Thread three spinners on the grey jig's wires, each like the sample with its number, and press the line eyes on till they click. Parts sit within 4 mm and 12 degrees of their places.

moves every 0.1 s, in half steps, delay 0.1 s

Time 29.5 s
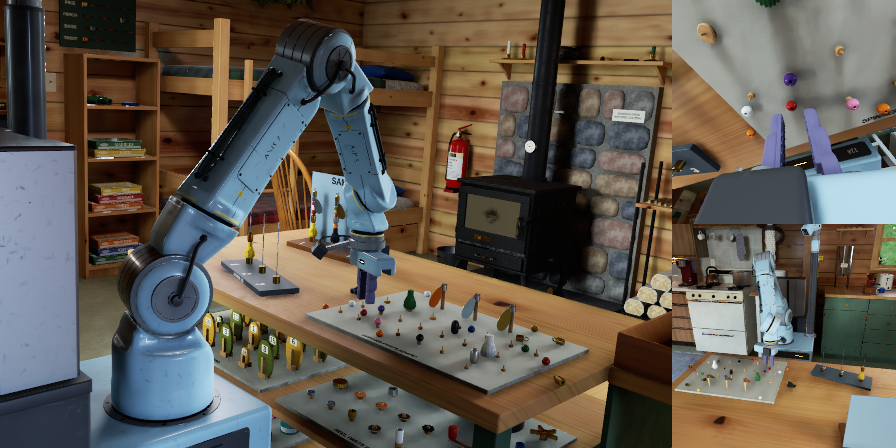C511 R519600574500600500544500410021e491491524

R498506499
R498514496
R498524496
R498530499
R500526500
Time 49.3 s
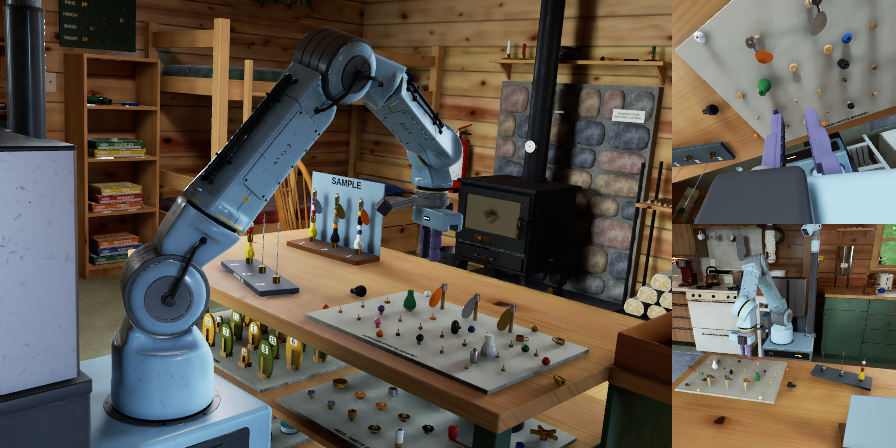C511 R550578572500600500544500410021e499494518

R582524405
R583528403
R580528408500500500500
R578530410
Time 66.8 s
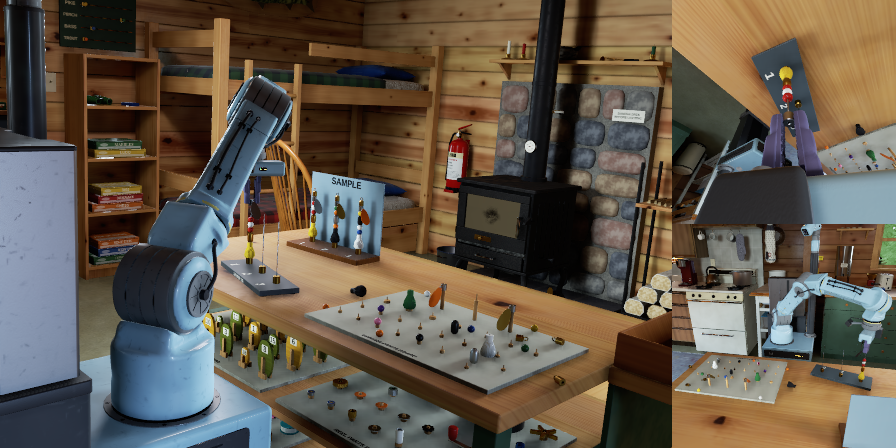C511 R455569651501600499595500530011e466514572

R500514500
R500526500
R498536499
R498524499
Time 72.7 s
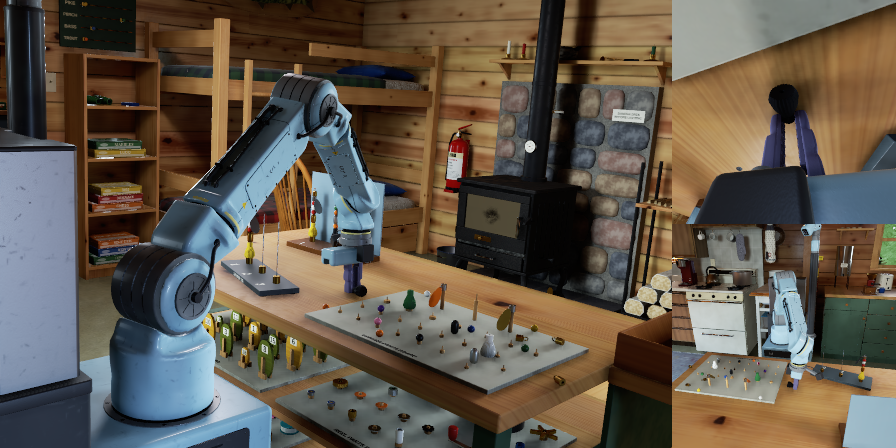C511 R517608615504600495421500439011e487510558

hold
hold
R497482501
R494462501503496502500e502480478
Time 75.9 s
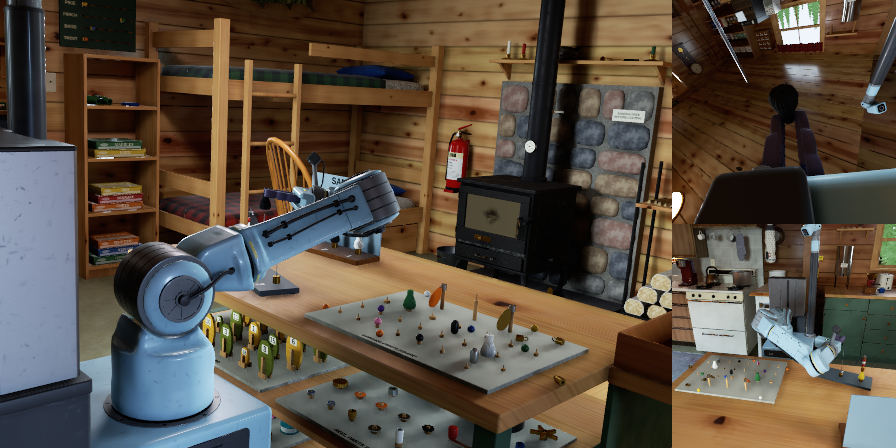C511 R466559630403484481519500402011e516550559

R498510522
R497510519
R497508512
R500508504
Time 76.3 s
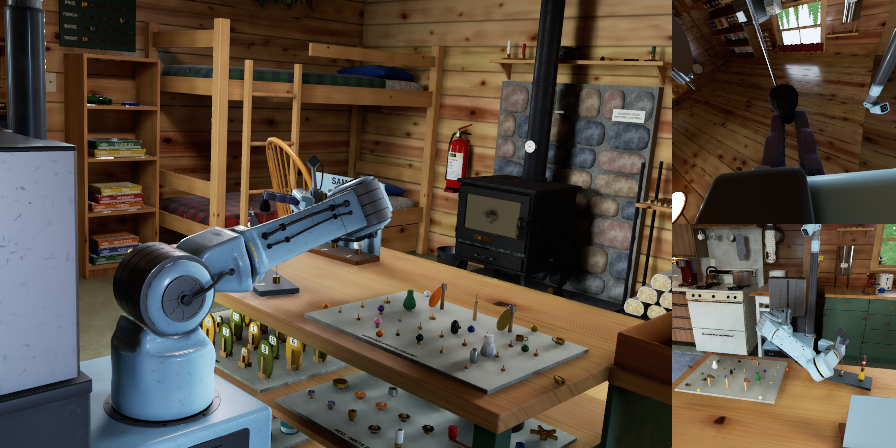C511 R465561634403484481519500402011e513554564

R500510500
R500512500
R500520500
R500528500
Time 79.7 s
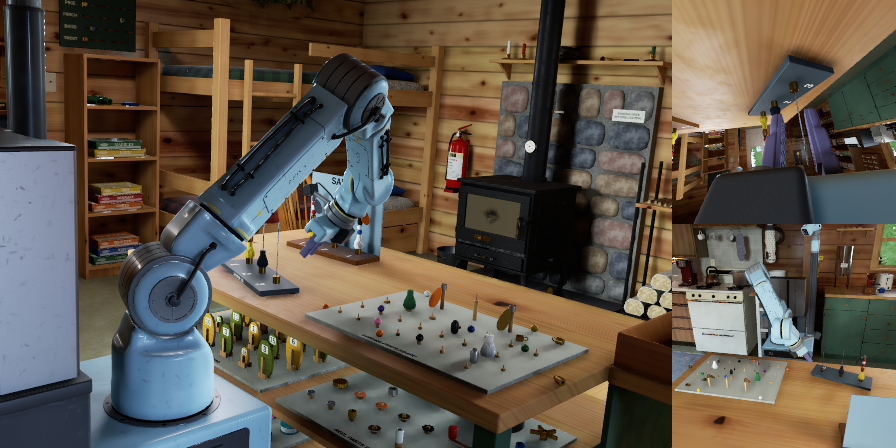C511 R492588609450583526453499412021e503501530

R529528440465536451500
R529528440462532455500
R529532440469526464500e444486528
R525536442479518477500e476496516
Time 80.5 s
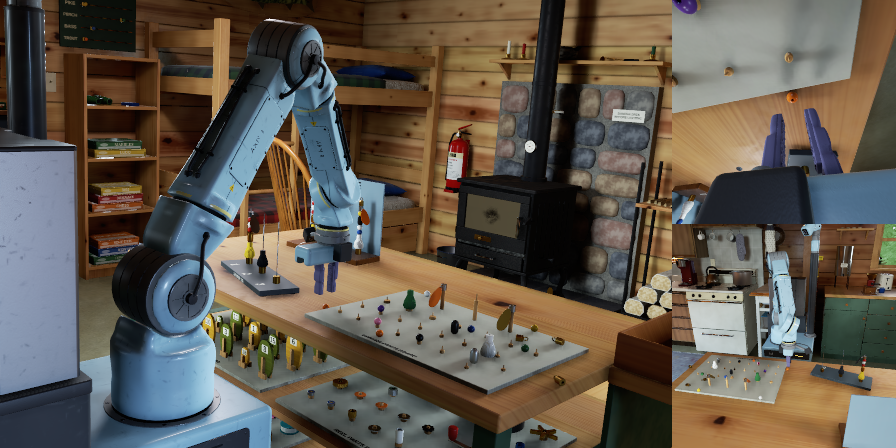C511 R503601586500600501425500433021e480490536

hold
hold
hold
R496508502
R493516503
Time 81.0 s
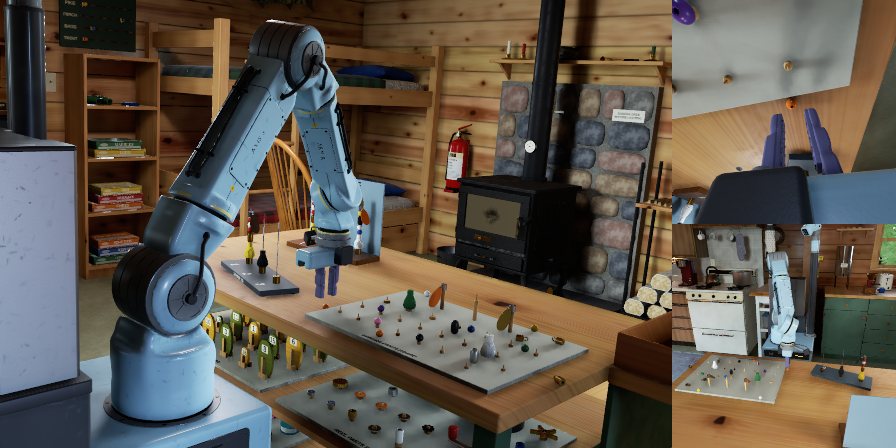C511 R503602585500600500425500433021e480490536

R495524504
R499526502
R498520499
R498512499
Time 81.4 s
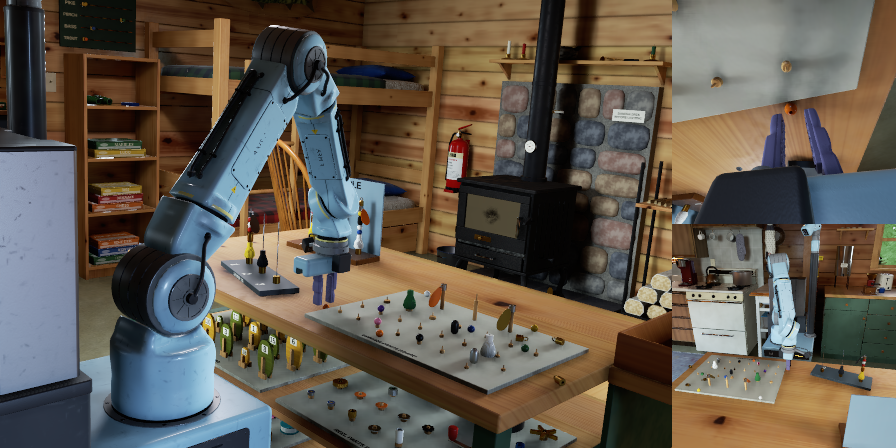C511 R503606586500600500425500433021e481492539

hold
R500502500
R500500500500500500489
hold
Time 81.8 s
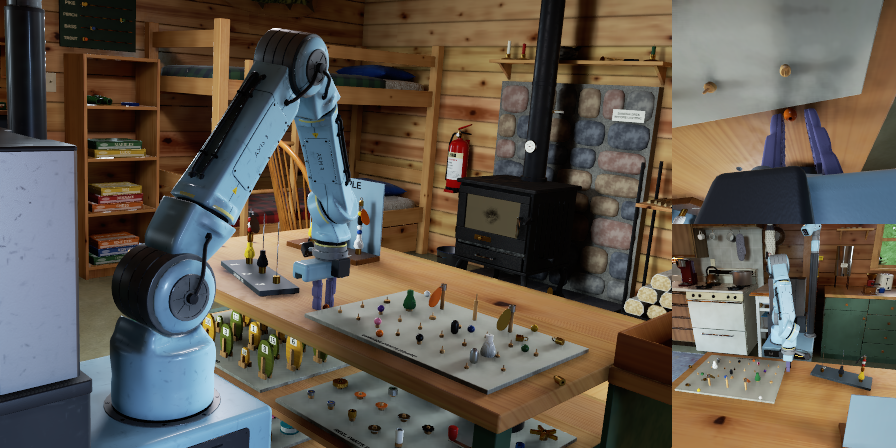C511 R502608585500600500425500433021e482493540

R500500500
R498500499500500500497
hold
R500500500
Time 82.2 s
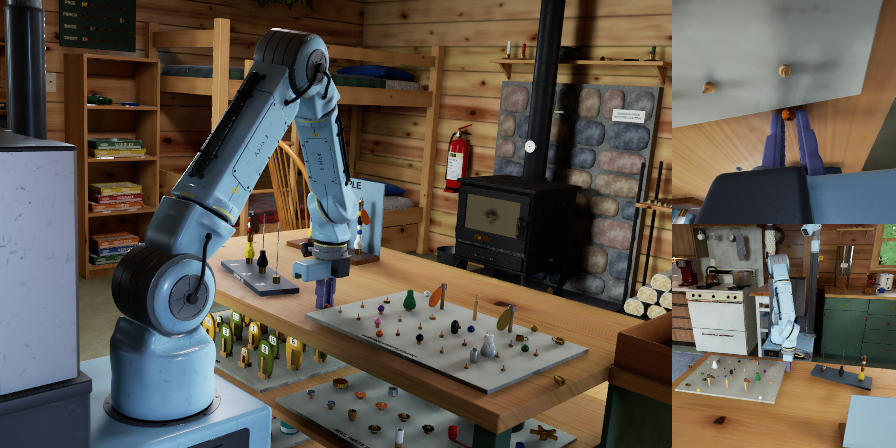C511 R502608585500600500425500433012e482493540

hold
hold
R500484500
R499464502500496500500
R494434506500484500500
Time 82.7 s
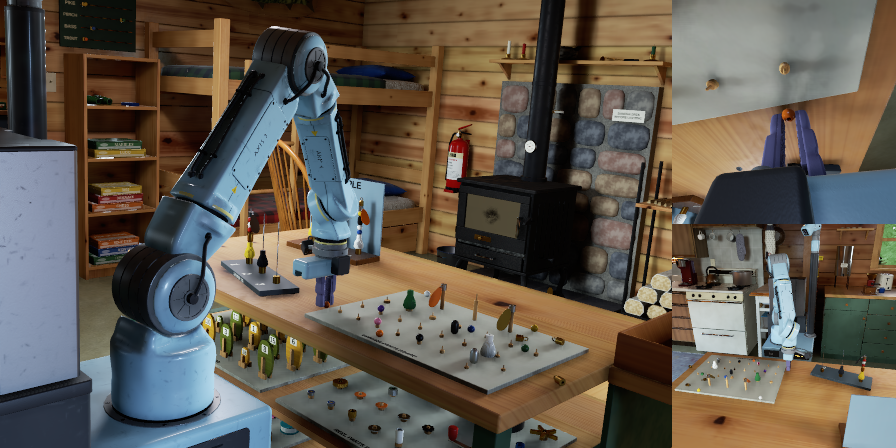C511 R502606585500600500426500433012e481492539

R489410514498468499500
R477400528498452499500
R468402543500440500500
R457416556500436500500
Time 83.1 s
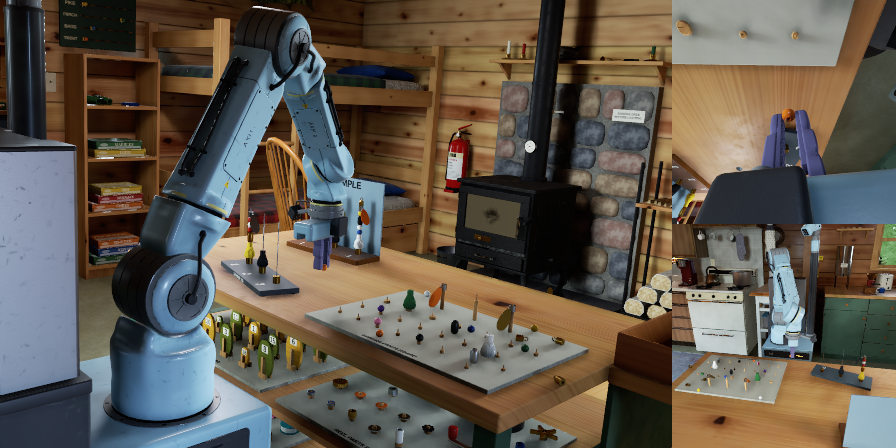C511 R498586590500600500447500415012e475486531

R449428565500436500500e490498505
R440440576500434500500e497506519
R437452581500436500500
R434466586500436500500
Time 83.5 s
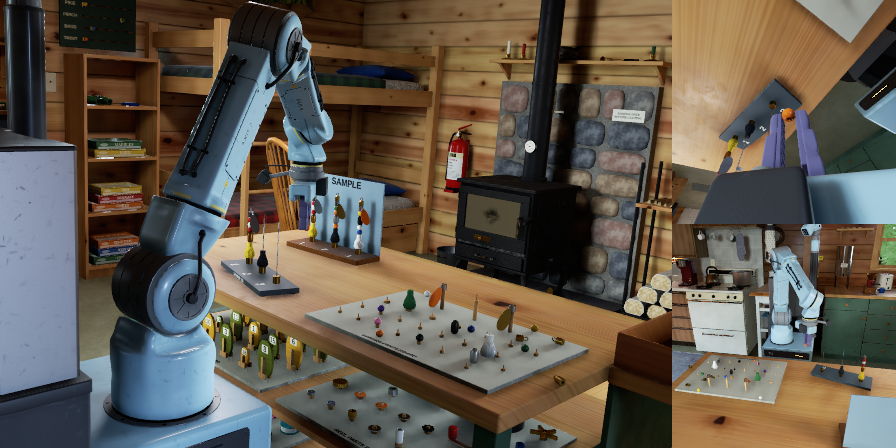C511 R487571605501600500494500400012e472485532

R434476586500438500500
R432488585500444500500
R435496580500454500500
R444504569500472500500
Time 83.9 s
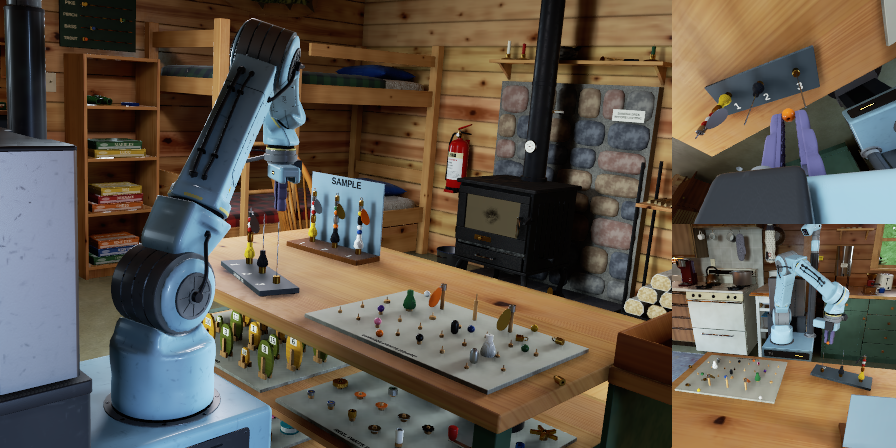C511 R472566623501600500537500407012e471490543

R460508553
R473508535
R484506521503500499500
R493504507
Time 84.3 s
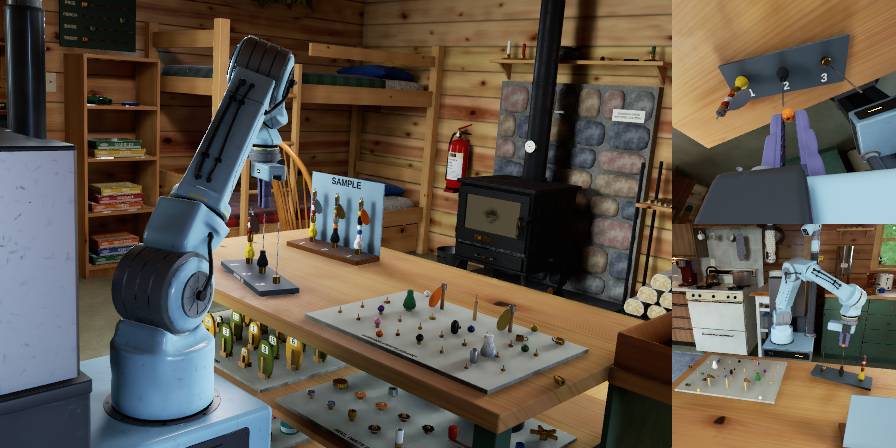C511 R464568633501600500544499410012e468497554

hold
hold
hold
R499504502
R499510502
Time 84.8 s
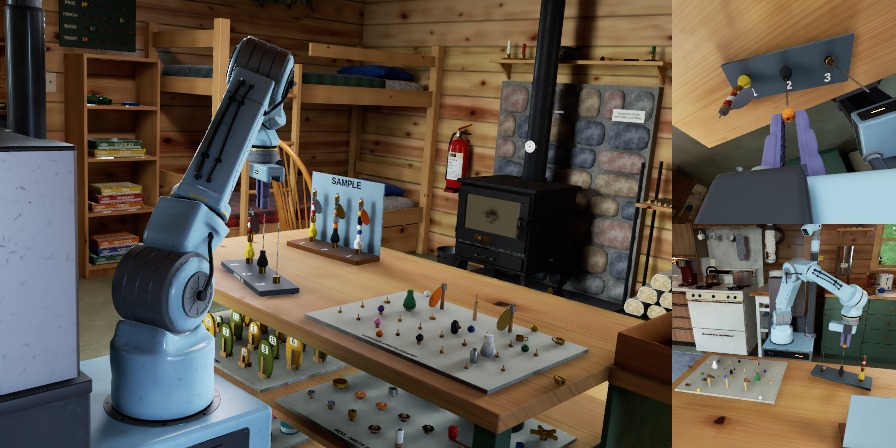C511 R464568634501600501544500410012e468497554

R499510502
R500508500
R498510499
R500514500
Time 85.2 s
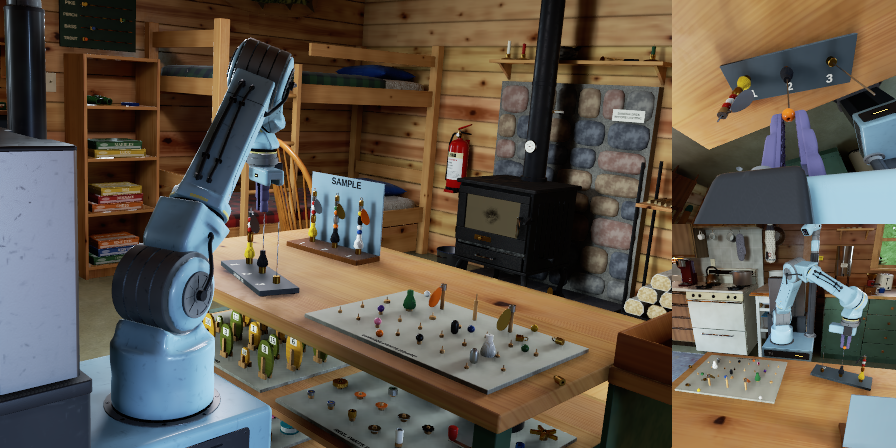C511 R464570634501600501544500410012e468498555

R500526500
R500542500e512514510
R500554500
R500558500
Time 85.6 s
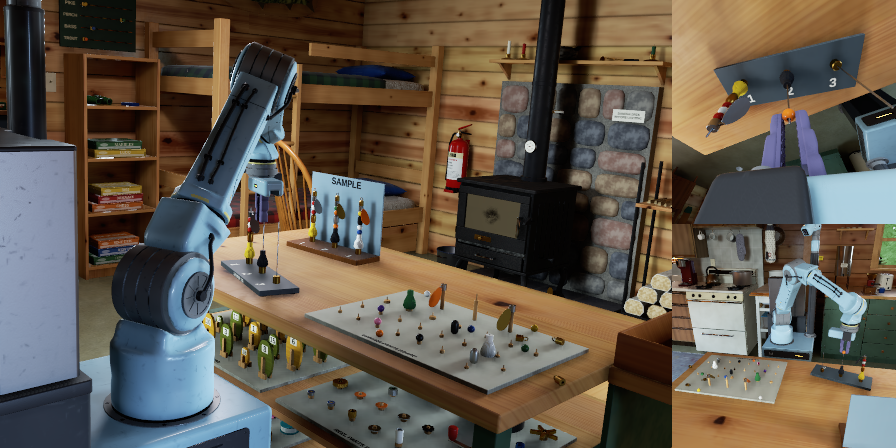C511 R464577634501600501544500410012e469499556

R500546500
R498534499
R500516500
hold
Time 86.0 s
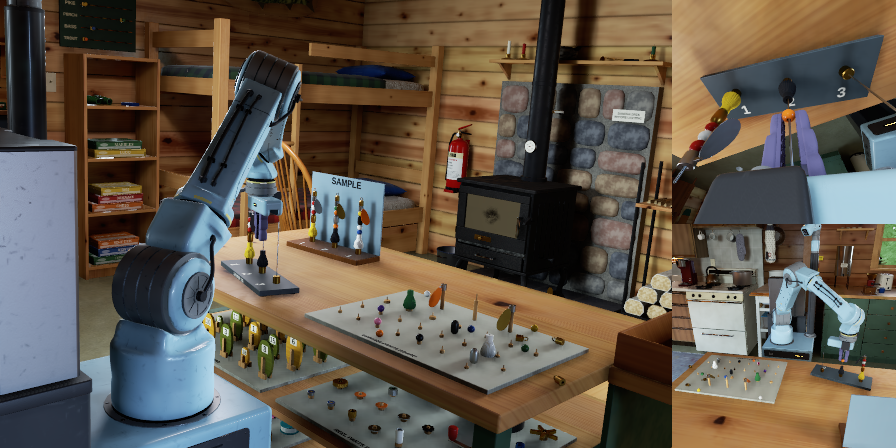C511 R463586634501600501544500410012e471502559

hold
R500500500500500500509
hold
hold
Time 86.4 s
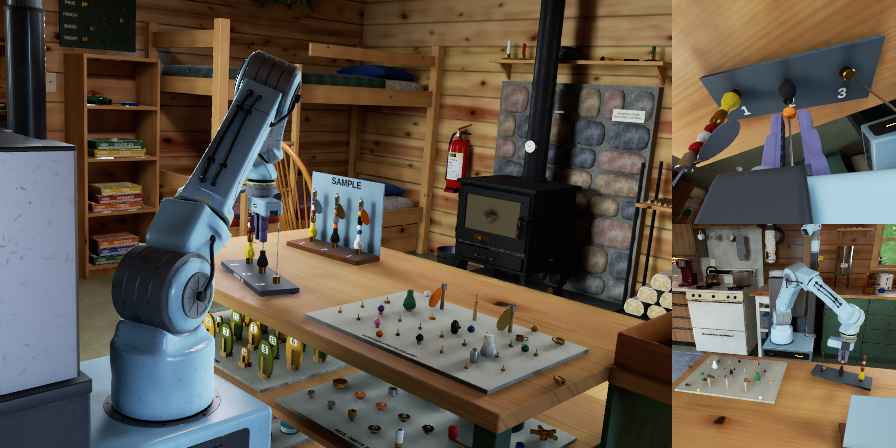C511 R464586634501600501544500410019e471502559

hold
R502498501
R509488508
R521476511
R546462506
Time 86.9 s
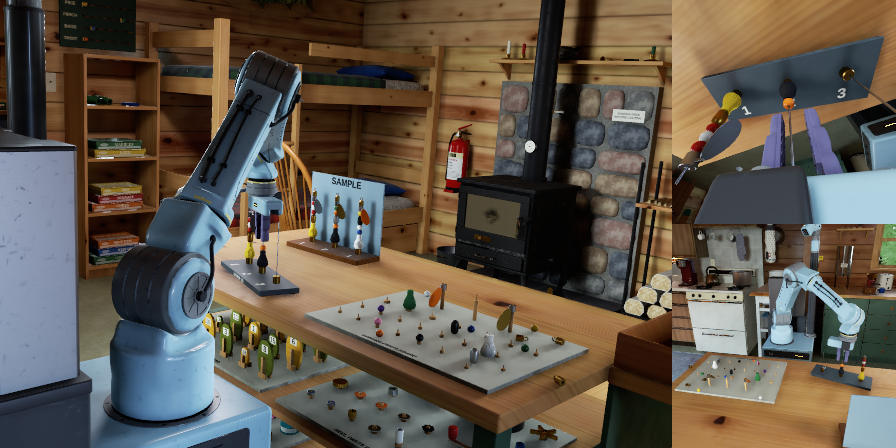C511 R464585634501600501544500410021e471503560

R570454490
R587460460
R593472436499500502500
R596484416e541466429
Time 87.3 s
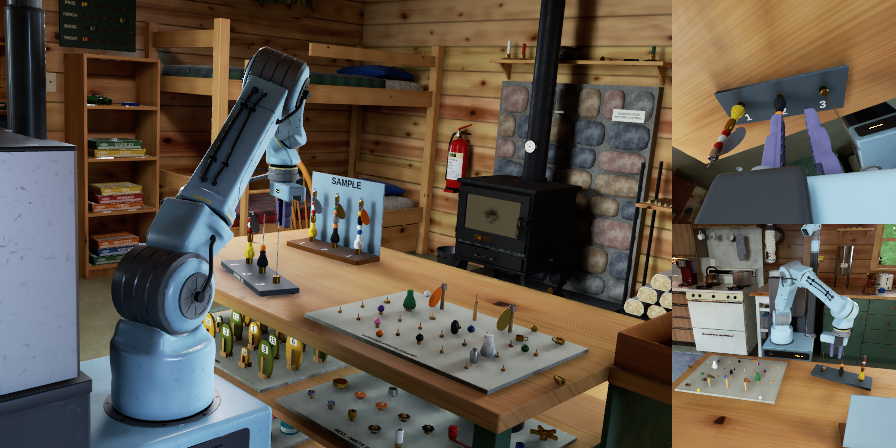C511 R478577632501600501544500410021e475500554

R591492409e536468425
R581500407e526470429
R580504404
R578508403
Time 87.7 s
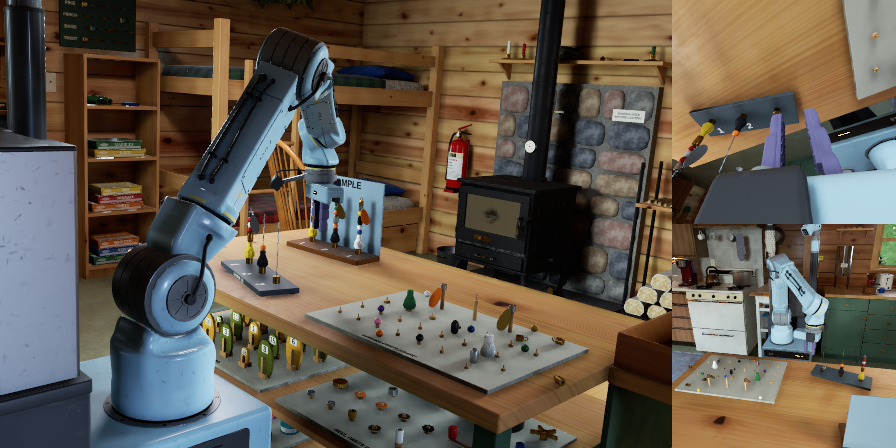C511 R497575612501600501544500410021e483493538

R577510402
R576512399
R573514400
R572516399
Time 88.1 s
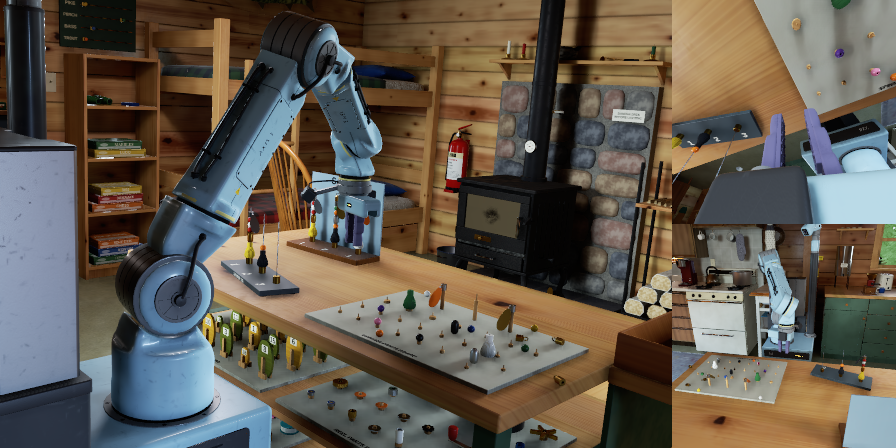C511 R514577591501600501544500410021e486488524

R570518397499500502500e521496445
R570520397
R569522399
R567522398
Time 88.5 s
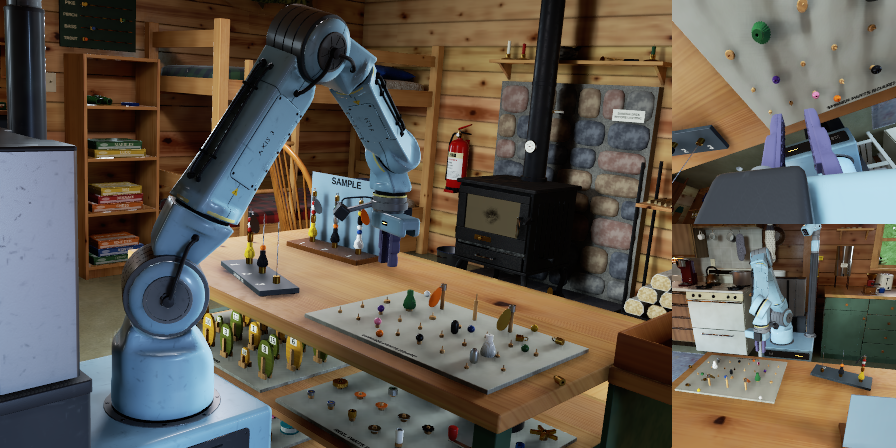C511 R530581568500600500544500410021e489487512

R568524396
R569528395
R566530400
R563532405e537520453
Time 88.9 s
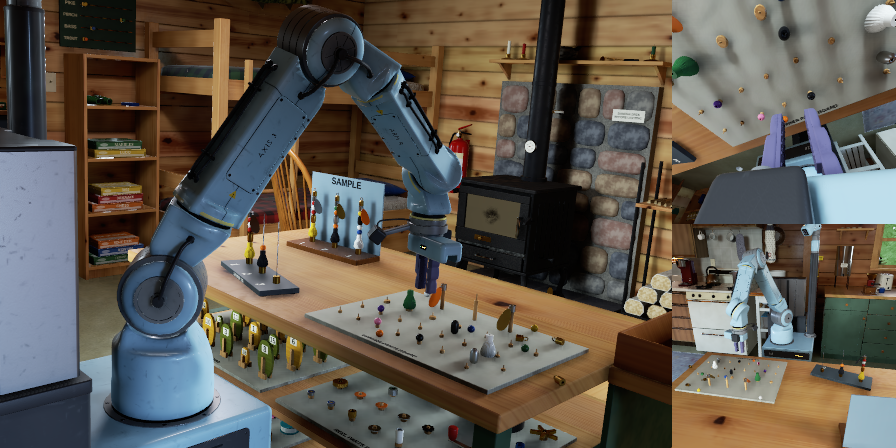C511 R545586545500600500544500410021e494488503

R558532409
R547530426
R537526445
R526522462
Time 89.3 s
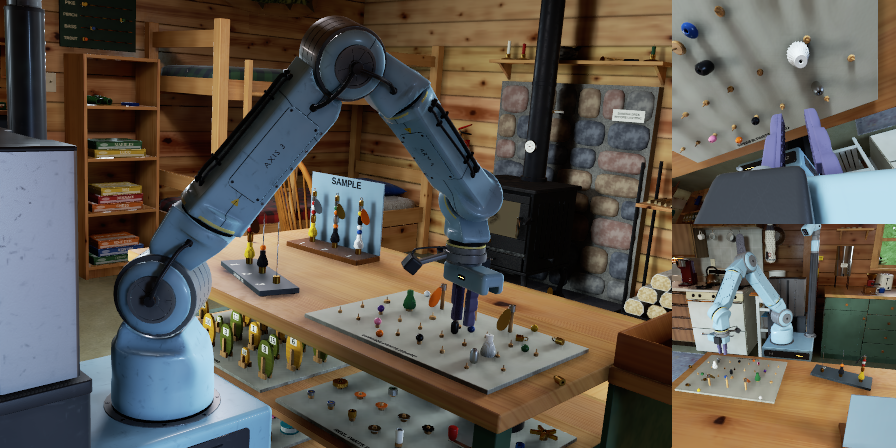C511 R557593526500600500544500410021e502492494

R513516480
R505508492
hold
hold
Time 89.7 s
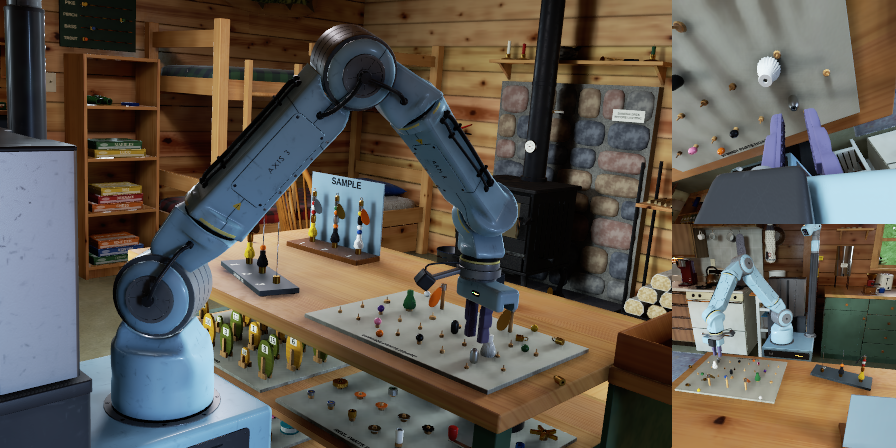C511 R561597521500600500544500410021e505494491

hold
R499506497
R499516494
R499530494
R499538497
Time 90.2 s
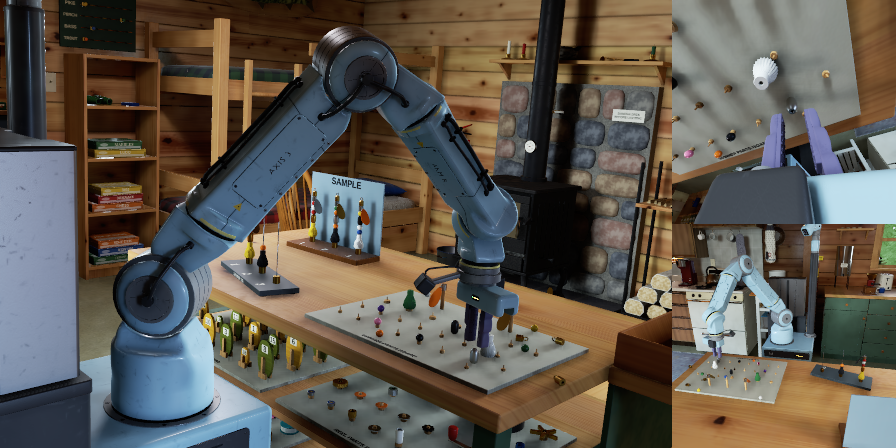C511 R561599520500600500544500410021e505495491

R500530500
R500516500
R501506498
hold
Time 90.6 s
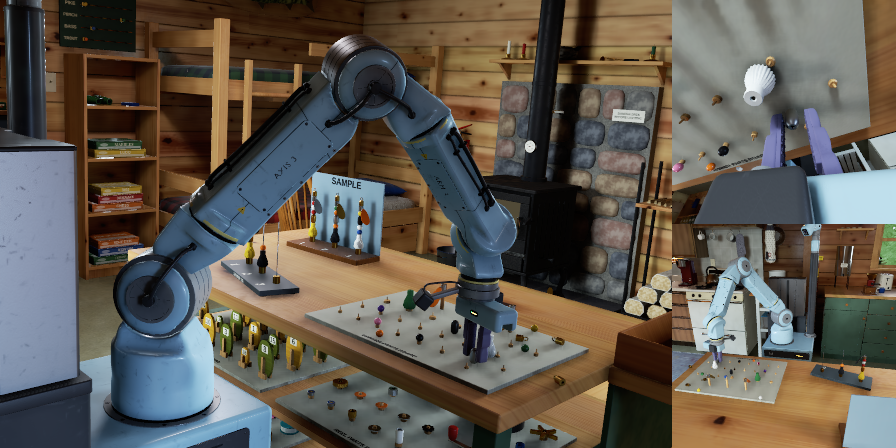C511 R561605520500600500544500410021e509498492

hold
R500500500500500500490
hold
hold
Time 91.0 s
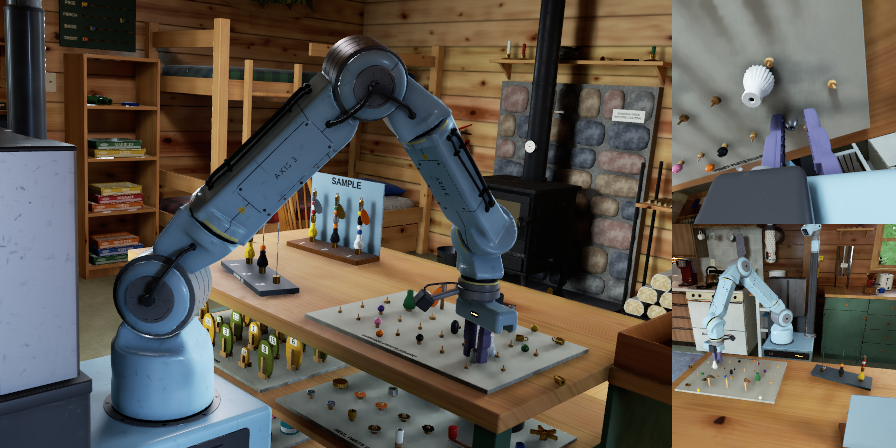C511 R561605520500600500544500410018e509498492

hold
R500500500500500500497
R500500500500500500497
hold
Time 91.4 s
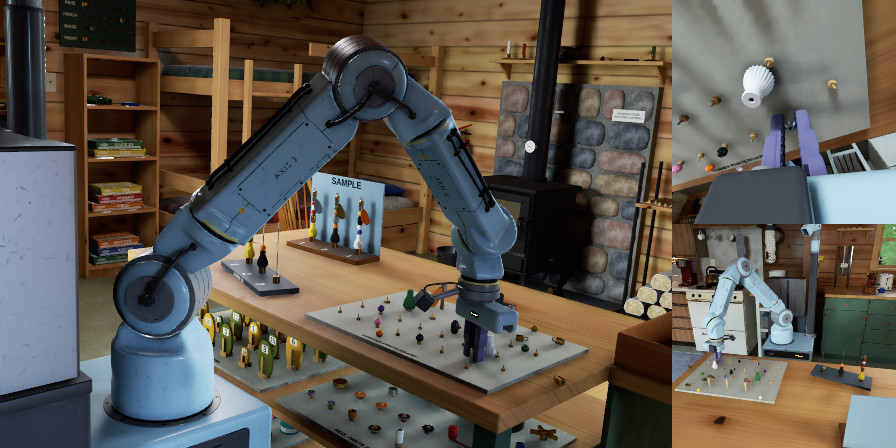C511 R561605520500600500544500410013e509498492

hold
R499484502
R494470506
R475456529
R454452554
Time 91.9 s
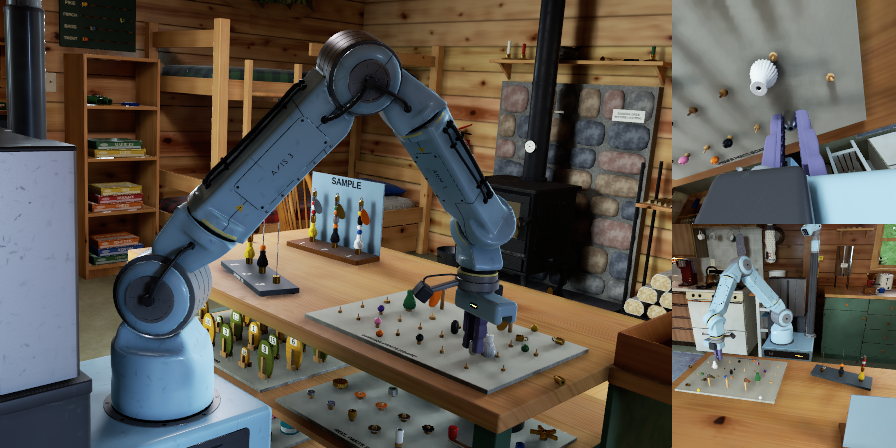C511 R560600521500600500544500410013e507496492

R437450576
R430456584
R426462590e455474533
R422464593
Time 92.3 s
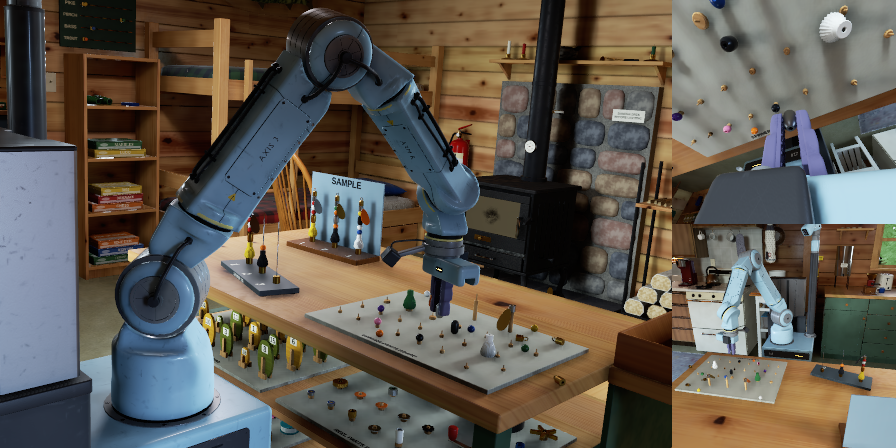C511 R546590537500600500544500410013e497489499

R424468589
R422468593
R422470593
R422470593
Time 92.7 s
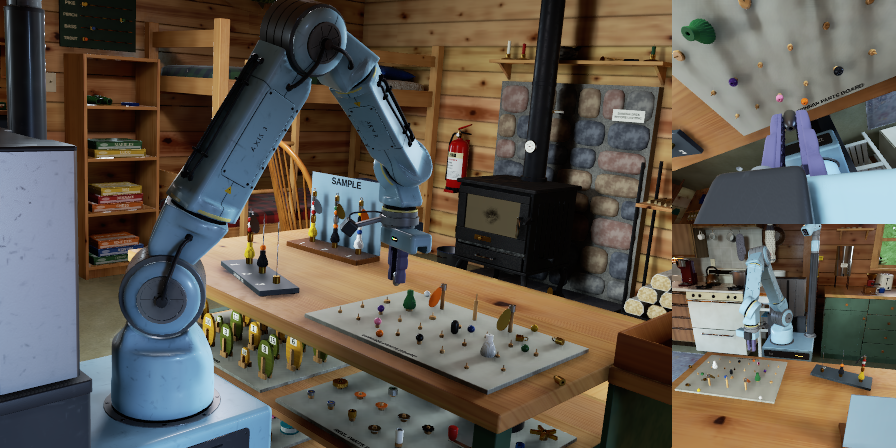C511 R529583557500600500544500410013e487484507

R422472593
R423474591
R422476593e487504539
R423476595e492508542
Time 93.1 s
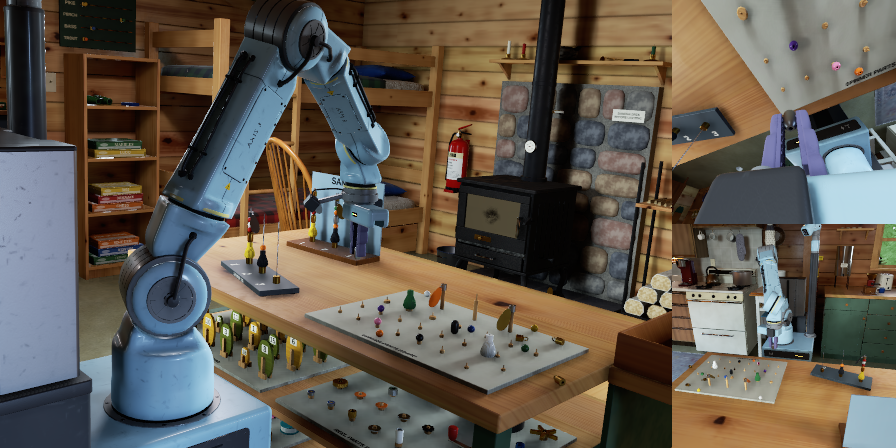C511 R512577578500600500544500410013e481483515

R424478594e491510548
R421478594e487512554
R422480593e491516556
R423480591e490520560
